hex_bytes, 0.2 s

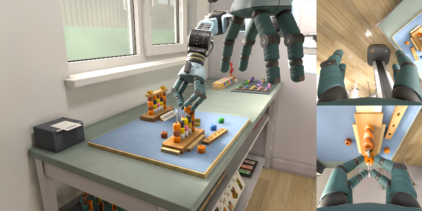R 81 199 739, -25 88 -39, 85 0 -53, 18, tips 19 -16 131, 19 17 131, -19 10 129, -19 -10 129. L 153 48 387, 0 100 0, -23 0 97, 112, tips 19 66 131, 19 -66 131, -19 -66 131, -19 66 131. Base. Camera 337, -1 26 97, 100 4 0

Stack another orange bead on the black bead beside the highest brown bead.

8337FE84C800800800D338007C480880084F80E8008188048007EC805800800800800800800000800800800800800800800800800800800800800800800
